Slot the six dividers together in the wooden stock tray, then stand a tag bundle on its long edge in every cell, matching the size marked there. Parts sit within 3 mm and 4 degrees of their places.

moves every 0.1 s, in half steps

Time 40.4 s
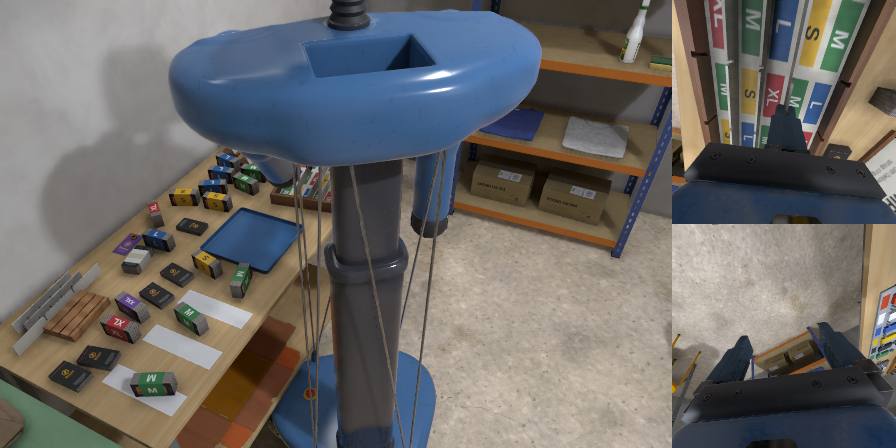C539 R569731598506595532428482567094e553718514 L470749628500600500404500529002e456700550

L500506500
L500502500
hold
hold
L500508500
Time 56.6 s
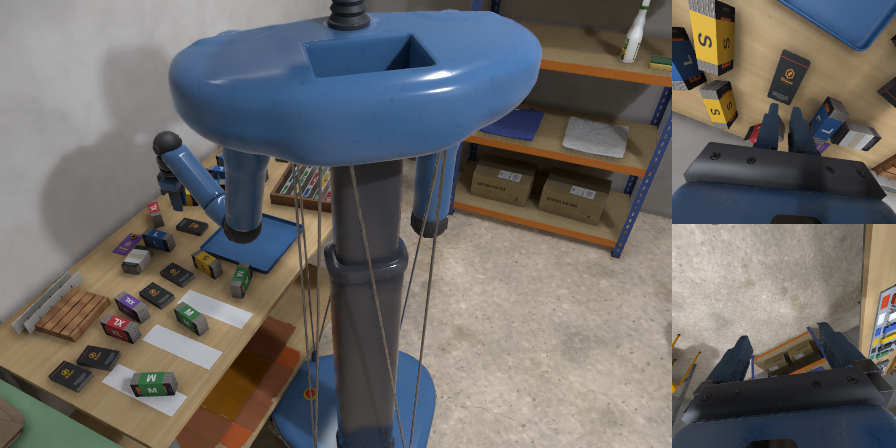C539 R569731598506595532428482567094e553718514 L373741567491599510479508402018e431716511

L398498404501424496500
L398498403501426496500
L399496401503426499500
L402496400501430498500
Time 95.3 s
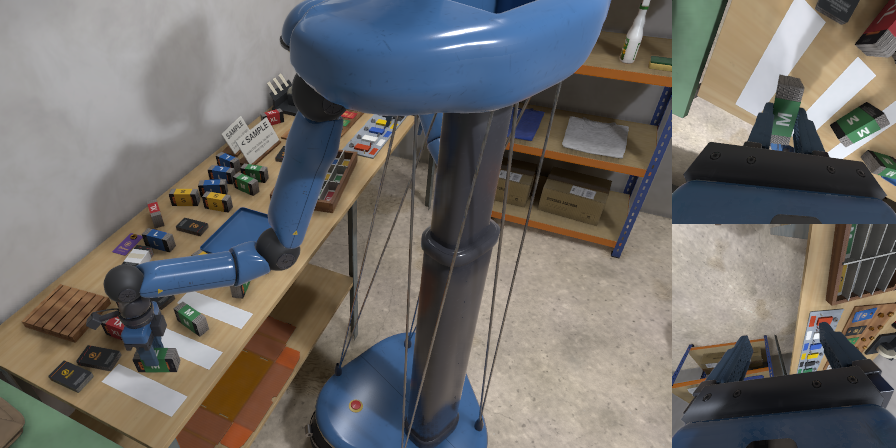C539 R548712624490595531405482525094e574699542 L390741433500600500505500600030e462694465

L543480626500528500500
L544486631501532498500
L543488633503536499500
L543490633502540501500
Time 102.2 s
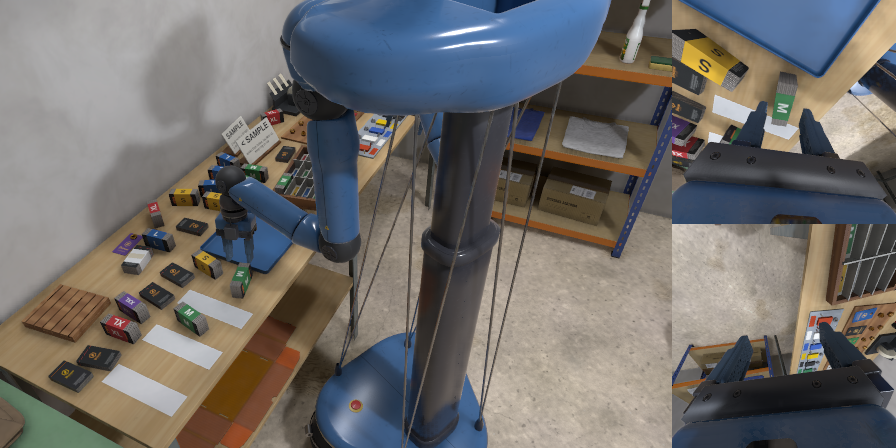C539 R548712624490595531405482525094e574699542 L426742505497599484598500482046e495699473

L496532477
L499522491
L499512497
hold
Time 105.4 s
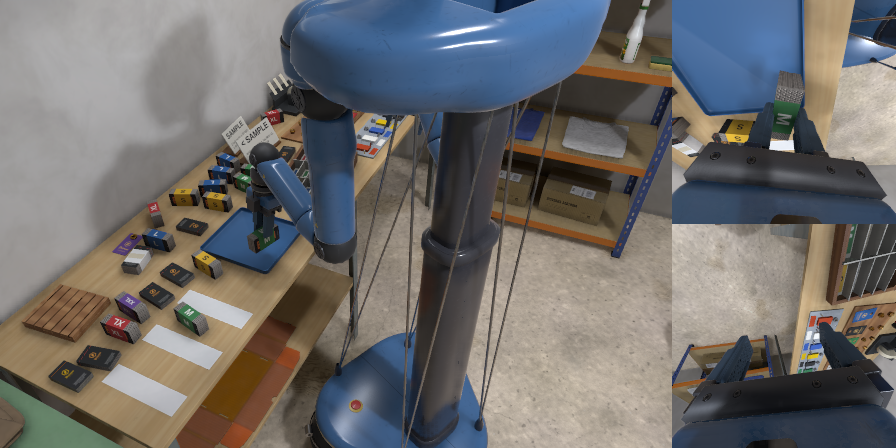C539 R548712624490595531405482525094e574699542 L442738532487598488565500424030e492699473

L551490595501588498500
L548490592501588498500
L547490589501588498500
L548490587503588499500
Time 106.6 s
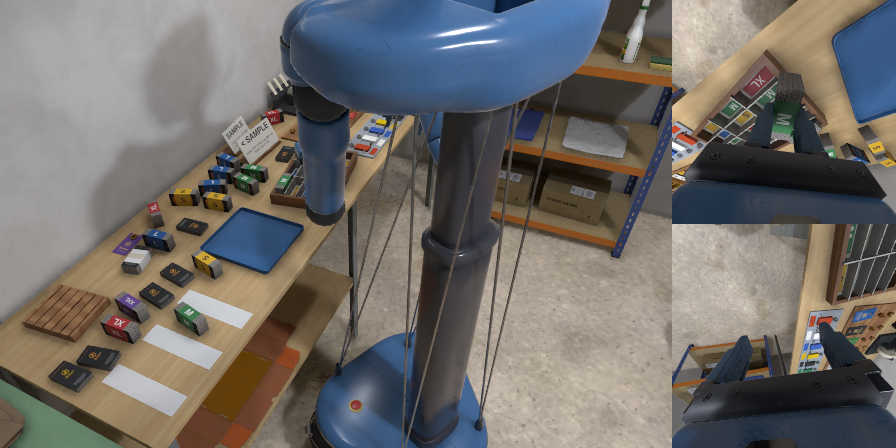C539 R548712624490595531405482525094e574699542 L474732588494599515406500465030e486696502

L563486604501584498500
L561488603500574500500
L557492597500560500500
L548502581502538501500
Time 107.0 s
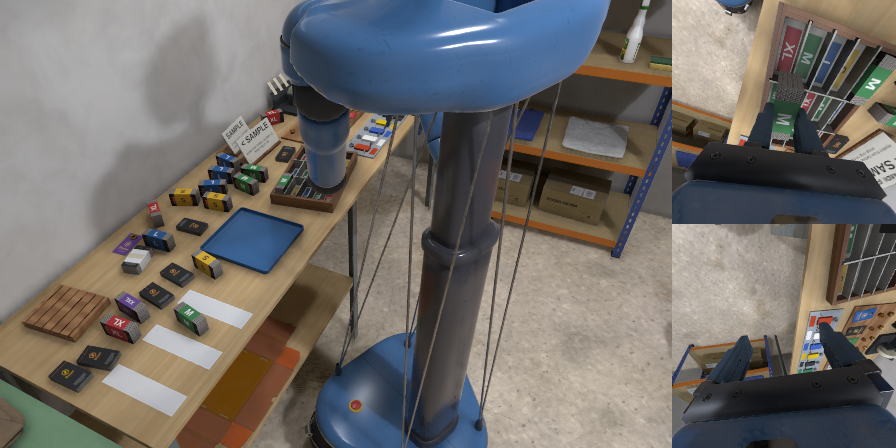C539 R548712624490595531405482525094e574699542 L489730613504599516403500524030e487687523

L536512561503518499500
L522522538
L511526521
L503522508500500500500
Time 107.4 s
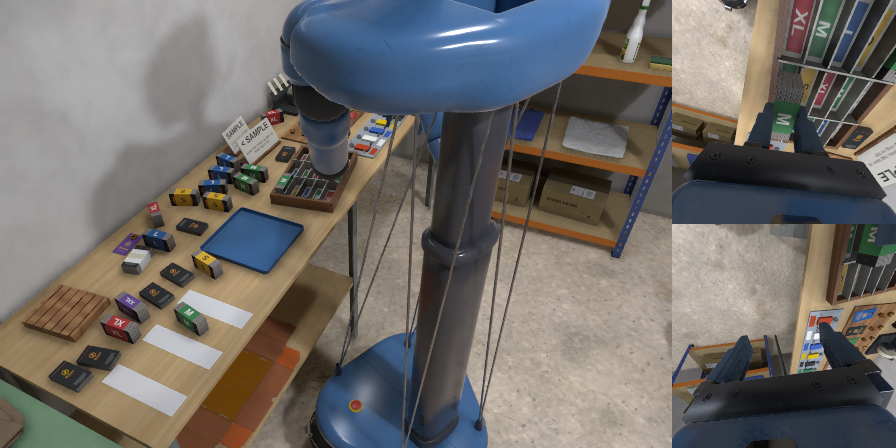C539 R548712624490595531405482525094e574699542 L494735620505599516404500529030e489682531

L499514502
hold
hold
L501500498
hold
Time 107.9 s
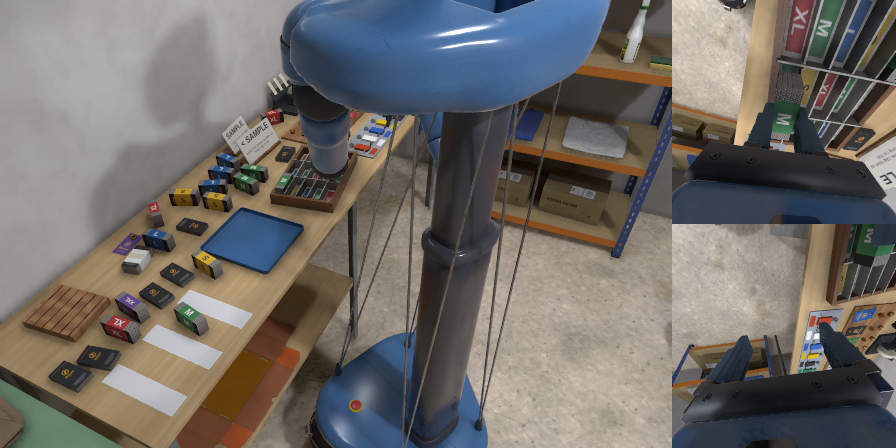C539 R548712624490595531405482525094e574699542 L493736621505599516404500529030e489681531

hold
hold
L498508499
L498518499
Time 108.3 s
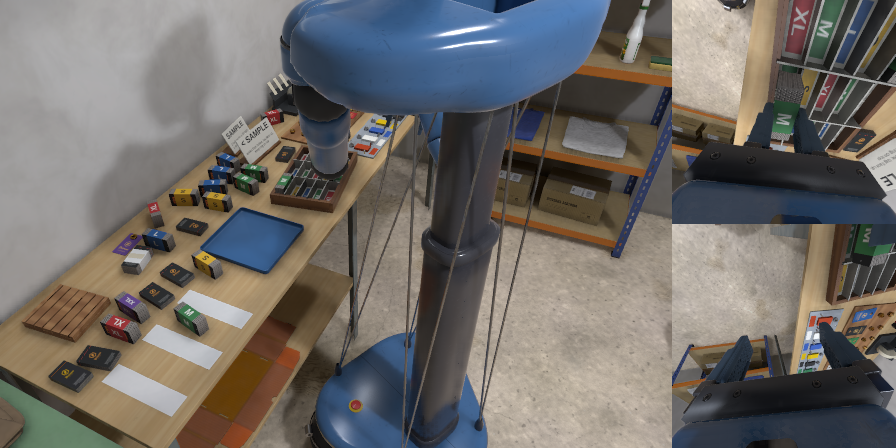C539 R548712624490595531405482525094e574699542 L493737621505599516404500529030e489681531

L498532499
L500540500
L500542500
L500538500
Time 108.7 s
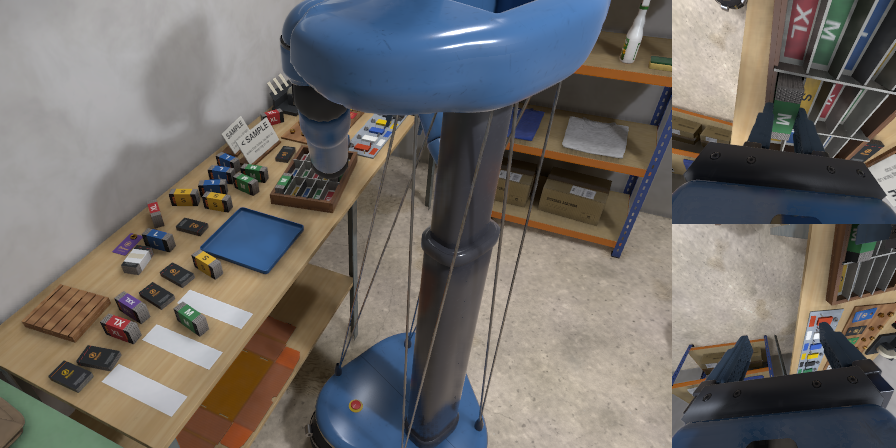C539 R548712624490595531405482525094e574699542 L493747620505599516404500529030e489681532

L500528500
L500516500
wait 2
L500500500500500500516
hold
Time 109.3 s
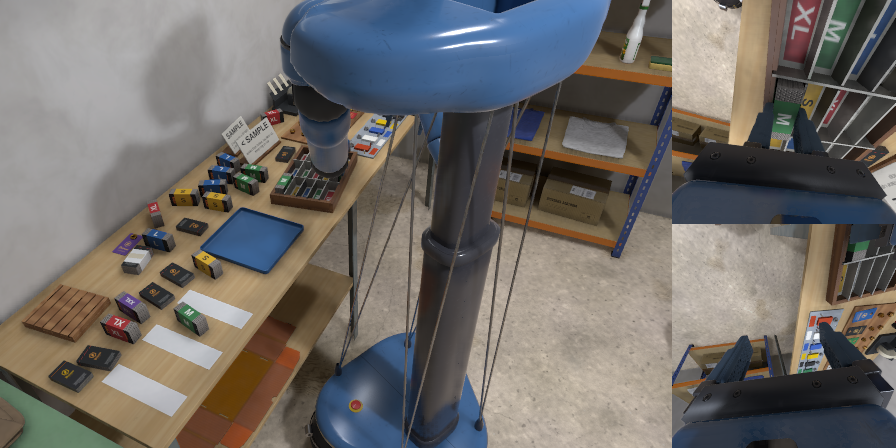C539 R548712624490595531405482525094e574699542 L493750620505599516404500529030e489681532

hold
hold
hold
hold
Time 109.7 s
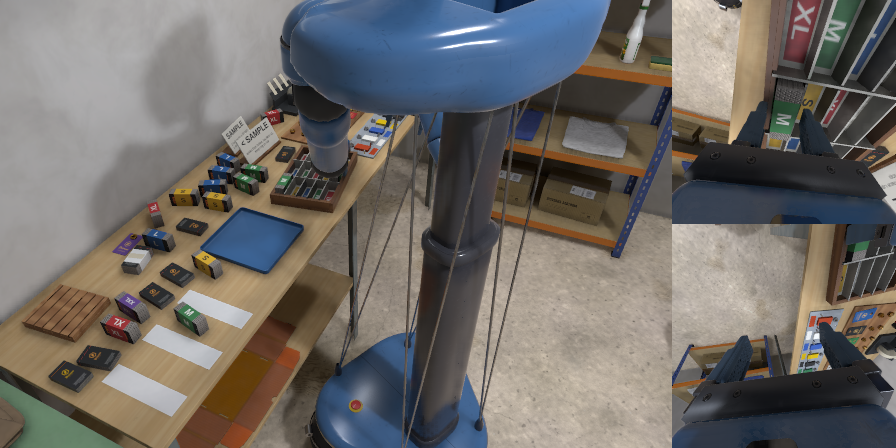C539 R548712624490595531405482525094e574699542 L493750621505599516404500529046e489681532

L501496498
L501480498
L499462497
L485454483500498500500
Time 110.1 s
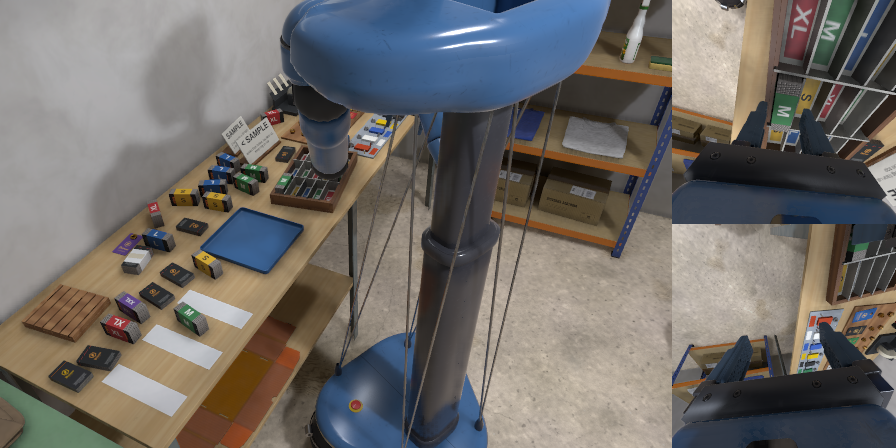C539 R548712624490595531405482525094e574699542 L493744620505599516404500529046e489681531

L468456462500496500500
L444468435497490501500
L423482412497484501500
L411492399497480501500
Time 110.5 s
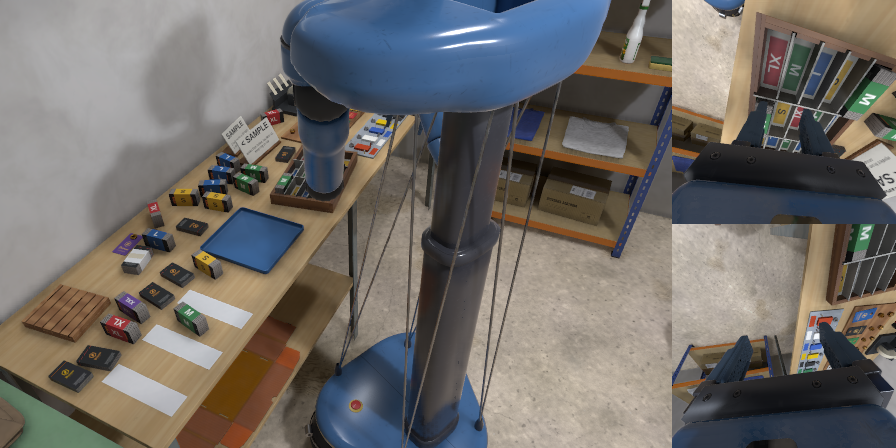C539 R548712624490595530405482524094e574699542 L479738605503599516402500520046e485689519

L408500394496478500500
L408502394496474500500
L408502394496472500500
L408502394496470500500
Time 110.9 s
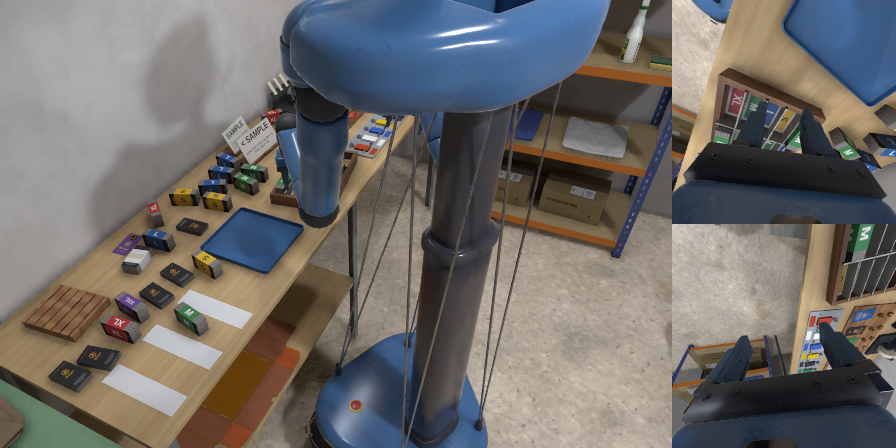C539 R548712624490595531405482524094e574699542 L458738581501599514400501500046e482696501

L408502394496468500500
L408502394496466500500
L408502394496464500500
L408502394494464500500
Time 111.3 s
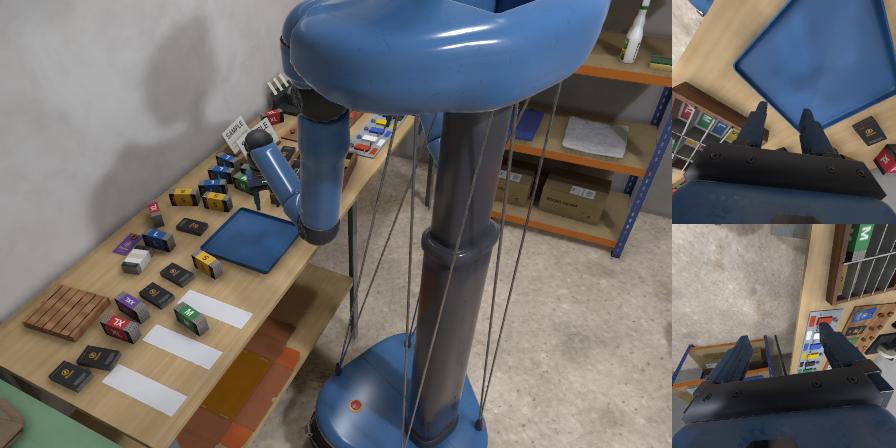C539 R548712624490595531405482524094e574699542 L438738558498599511403501474046e482698488

L408502394494464500500
L408502394494462500500
L408502394494462498500
L408502394496464499500
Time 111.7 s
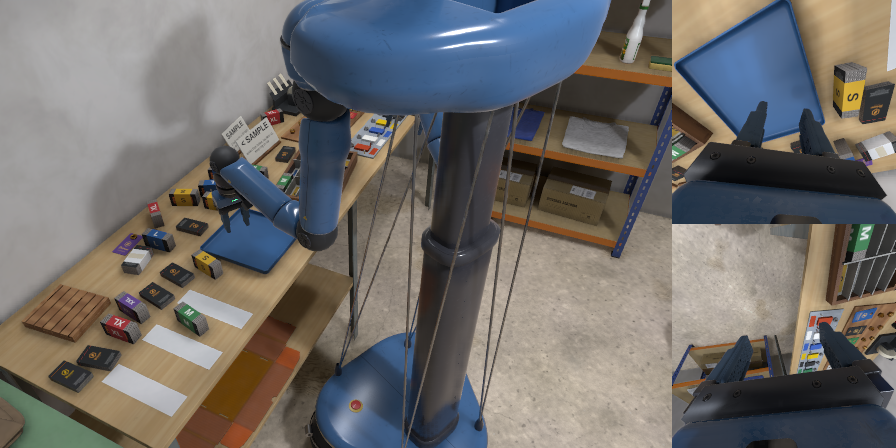C539 R548712624490595531405482524094e574699542 L418739535497600507414501449046e481699484

L408502394496464500500
L408502394494464498500
L406502393494464498500
L408502394496466499500
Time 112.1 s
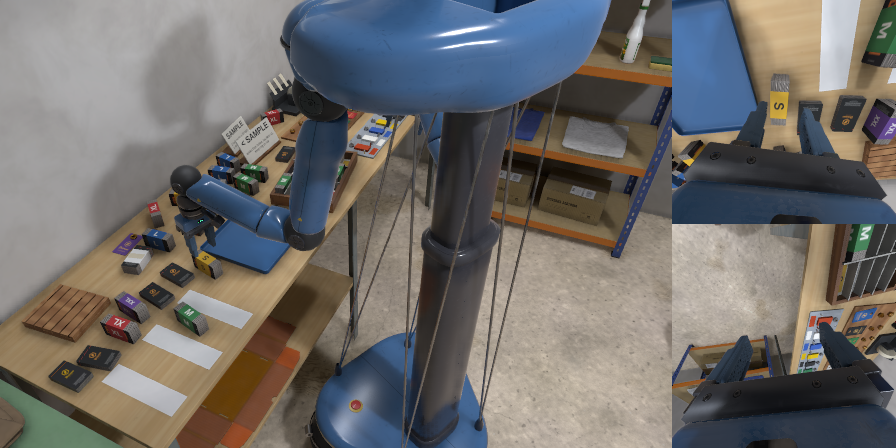C539 R548712624490595531405482524094e574699542 L398739512498600503431501428046e474698483

L409502392496468499500
L409500392496470499500
L408500394496472499500
L408500394496474499500
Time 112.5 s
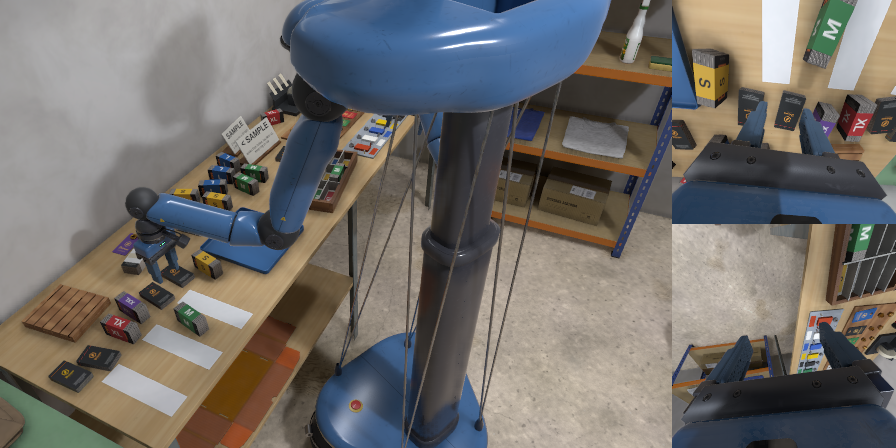C539 R548712624490595531405482524094e574699542 L378739490499600501449501414046e459694481

L410502394496476499500
L414504402498480499500
L423506412498486499500
L439514429498492499500
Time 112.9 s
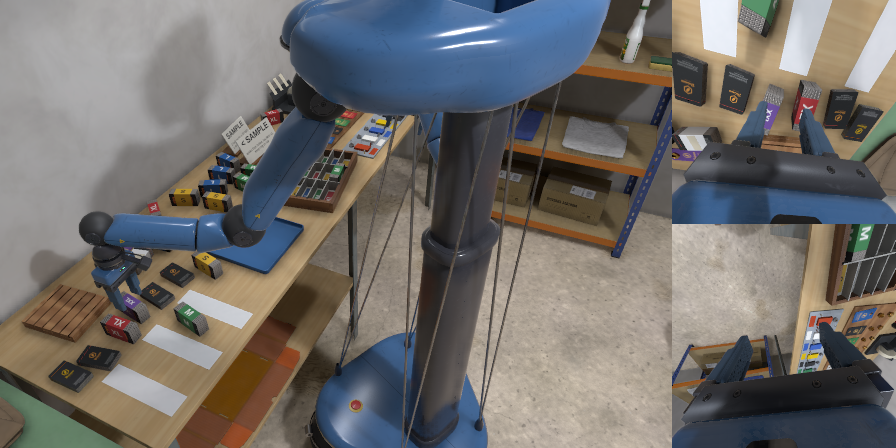C539 R548712624490595531405482524094e574699542 L360741469501600500460500408046e441686475

L455524446499496502500
L472530468499498502500
L485530483
L494524493
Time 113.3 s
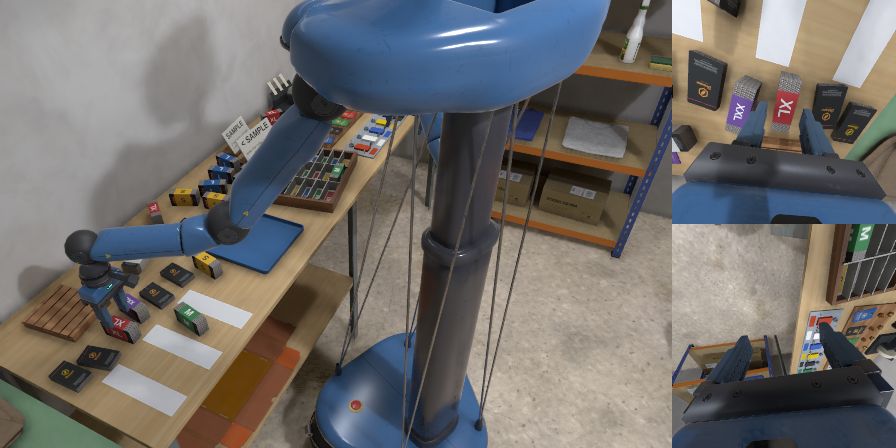C539 R548712624490595531405482525094e574699542 L355747463501600500462500408046e434681471

L499514497
L500506500
hold
hold
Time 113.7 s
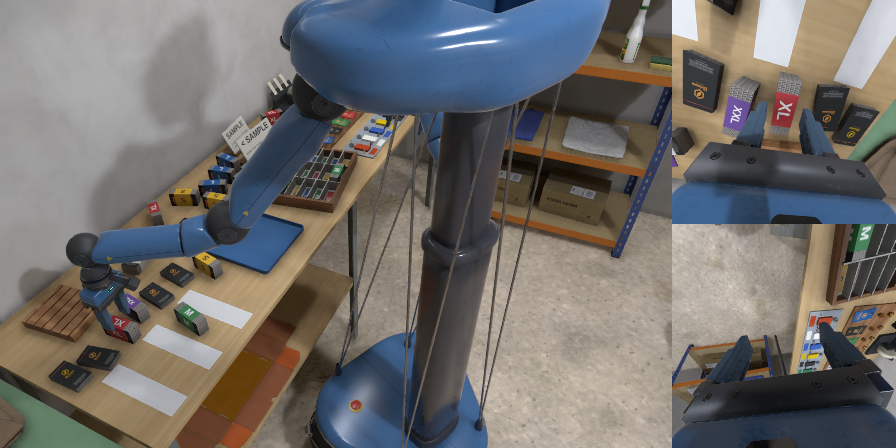C539 R548712624490595531405482525094e574699542 L355748463500600500462500408046e434681471

L500506500
L498512499500502500500
L498518499
L500520500
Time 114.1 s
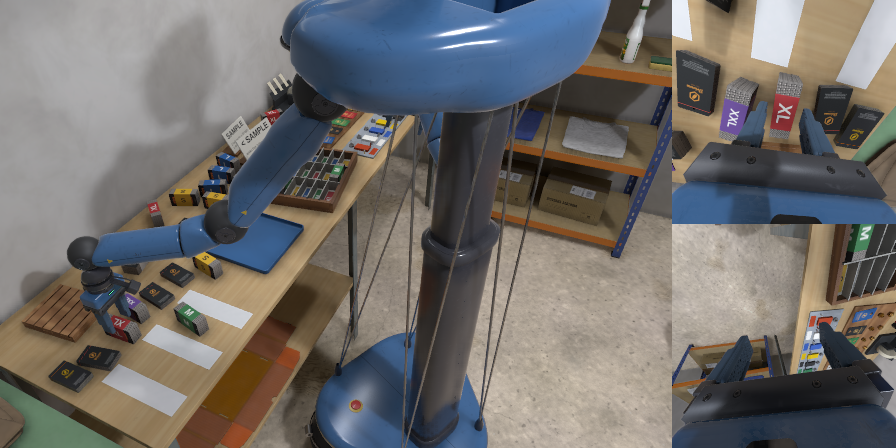C539 R548712624490595531405482525094e574699542 L354752463500600500461500408046e433680471

L500516500
L500510500
L500506500
hold
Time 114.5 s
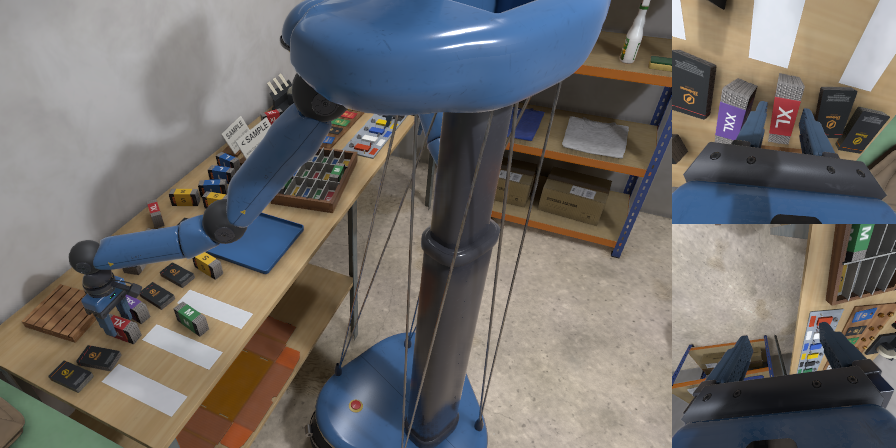C539 R548712624490595531405482525094e574699542 L354754463500600500461500408046e432679471

hold
L500498500500500500476
hold
hold
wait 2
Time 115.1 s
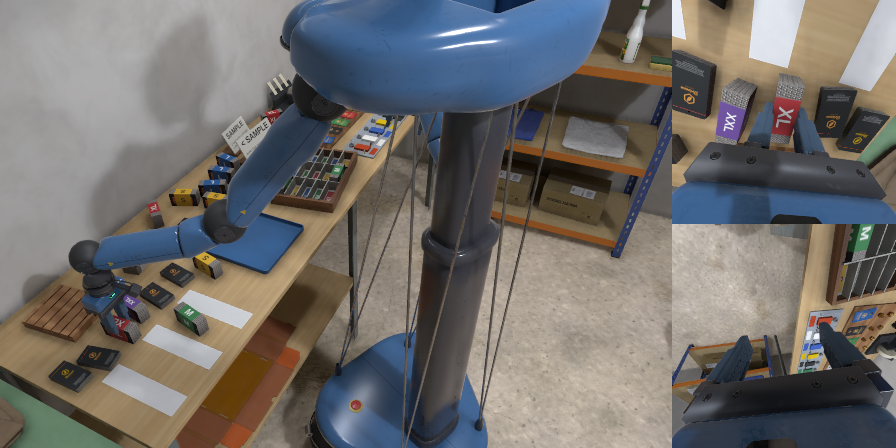C539 R548712624490595531405482525094e574699542 L354754463500600500461500408031e432679471

hold
hold
L502500501500500500490
hold
hold
L500500500
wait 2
L500480500
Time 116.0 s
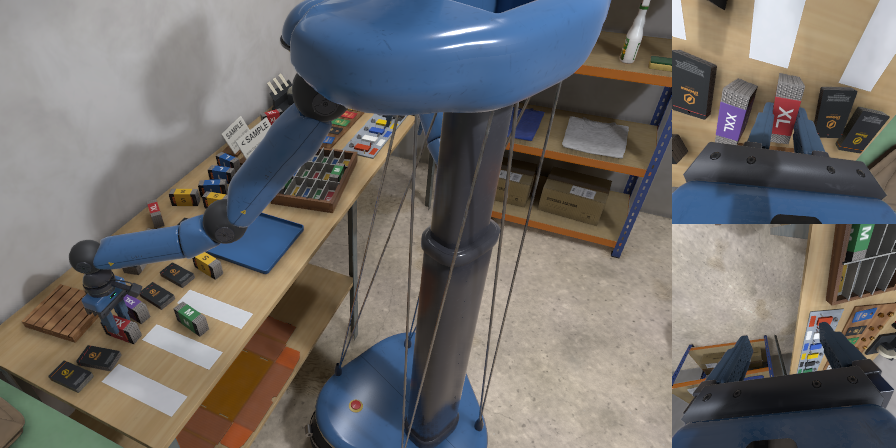C539 R548712624490595531405482525094e574699542 L354754463500600500461500408030e432680471

L500458500
L503442503
L509434510500502500500
L529446531500504500500
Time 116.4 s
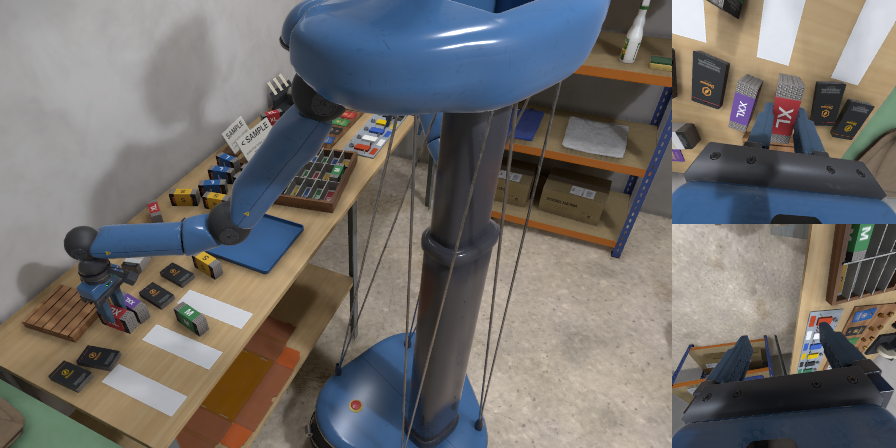C539 R548712624490595531405482525094e574699542 L355742464500600500460500408030e435682472

L554466553500508500500
L575482576500516500500
L590488595501522498500
L596492600501526498500
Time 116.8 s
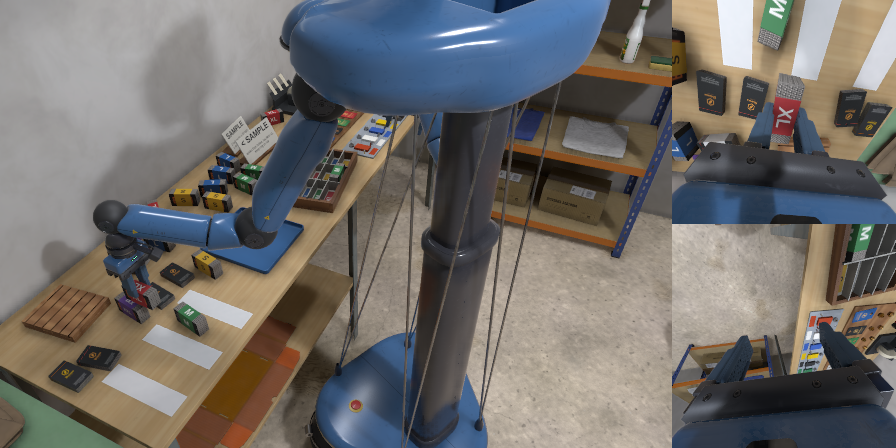C539 R548712624490595531405482525094e574699542 L371737480500600500450500413030e450691478

L598494600501530498500
L598494600501534498500
L598494600500534500500
L596494600502536501500
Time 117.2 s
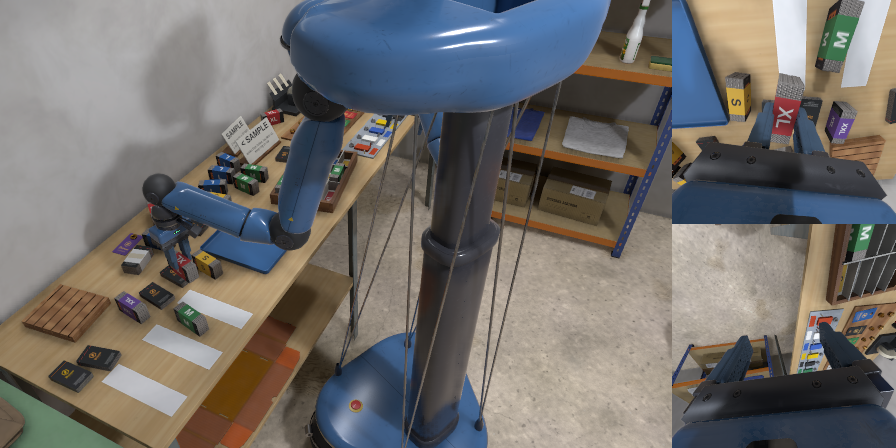C539 R548712624490595531405482525094e574699542 L392735501499600499431499428030e467697482

L596494602502538501500
L596494602504540501500
L596494602504542501500
L598494602502542501500
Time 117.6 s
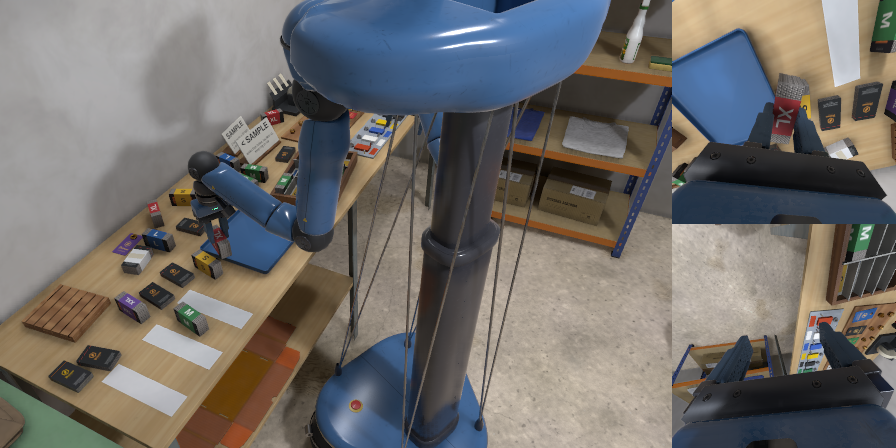C539 R548712624490595531405482525094e574699542 L411734521498600501415499448030e480699482

L598494602502542501500
L596494602504540501500
L596494602503540499500
L598494602503540499500
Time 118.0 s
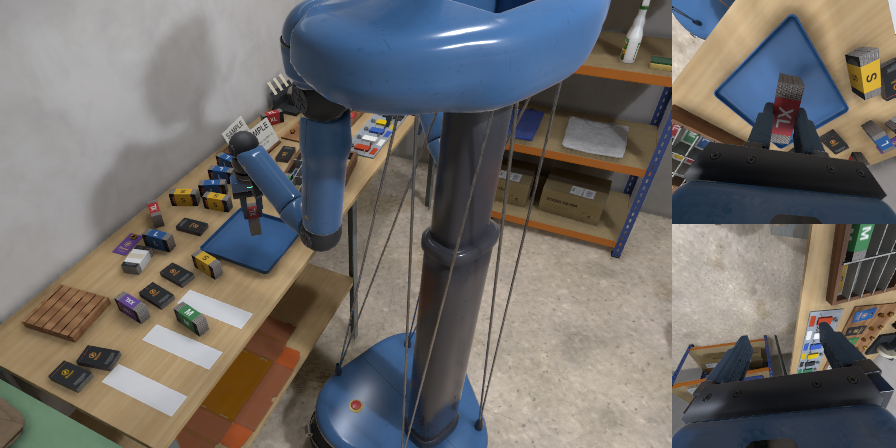C539 R548712624490595531405482525094e574699542 L435732545497600503402498480030e483699484

L598494602503538499500
L598494602501536498500
L598492602501534498500
L598492602501532498500
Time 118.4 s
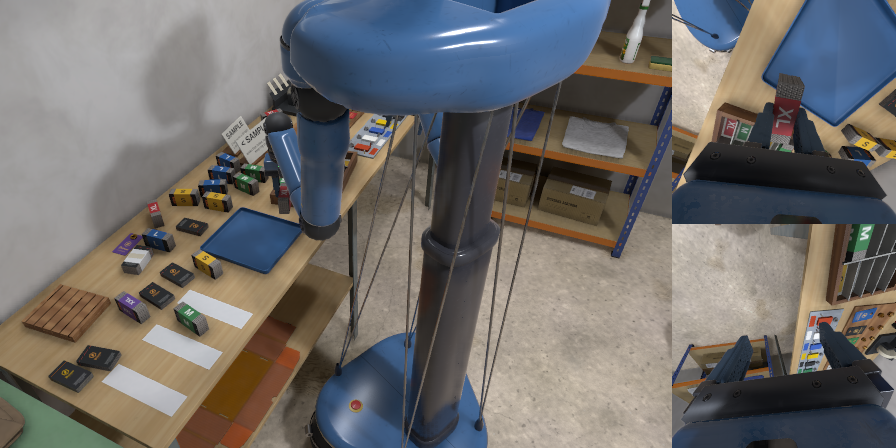C539 R548712624490595531405482525094e574699542 L457731567498600503400498508030e483698494

L596494602499528497500
L592494596496524499500
L584496586496520499500
L571506572496512499500
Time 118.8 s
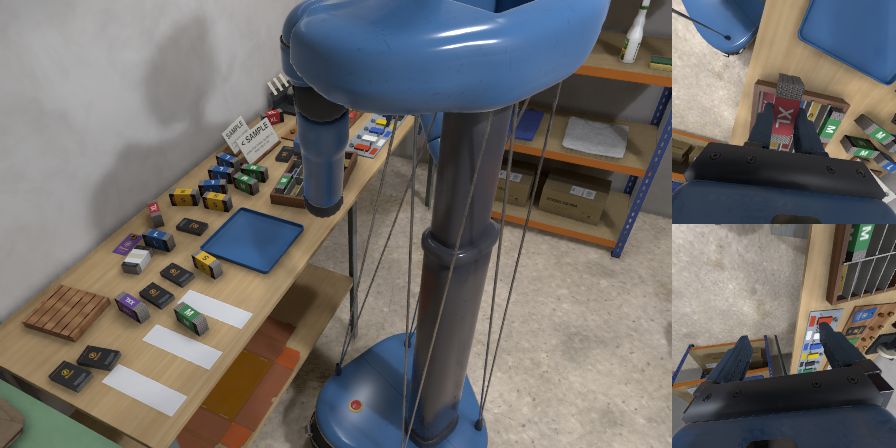C539 R548712624490595531405482525094e574699542 L477730587499600501403499526030e485693510

L557516558498506499500
L540526541501504498500
L523530524
L509524510
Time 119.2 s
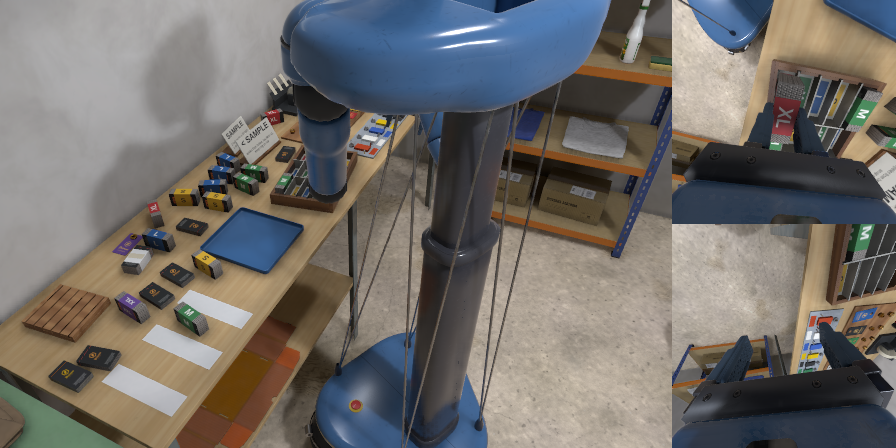C539 R548712624490595531405482525094e574699542 L486735596500600500404500529030e488690518

L502514505
L499508502
L500502500
hold
